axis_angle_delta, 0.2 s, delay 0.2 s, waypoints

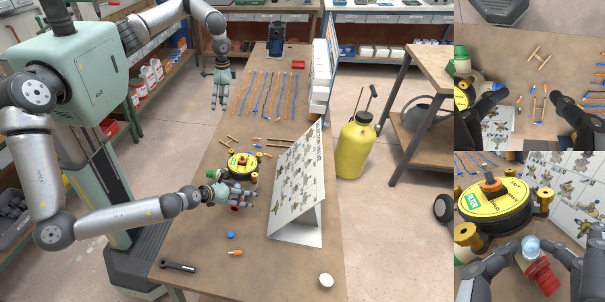R 574 -50 112, 48 72 -50, 84 -55 1, 27, tips 0 -23 145, 23 87 141, 0 22 146, -23 87 141. L 453 302 285, 1 0 -100, -1 100 0, 57, tips 0 38 145, 23 -103 129, 0 -36 147, -23 -103 129. Base. Camera 725 -681 857, -21 73 -65, 97 23 -5

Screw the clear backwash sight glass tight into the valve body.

right position: 0.4 -0.4 0.0; rotation: 0.00 0.03 1.00 33.6; gripper: 2.4; thumb: 0.0 0.3 0.0; index: 0.0 1.6 -1.2; middle: 0.0 -0.2 0.1; ring: 0.0 1.5 -1.2
left position: 0.1 0.0 -0.1; rotation: 0.56 0.83 -0.08 0.1; gripper: 5.7; thumb: 0.0 0.0 0.0; index: 0.0 0.0 0.0; middle: 0.0 0.0 0.0; ring: 0.0 0.0 0.0
base: 0.0 0.0 -0.1
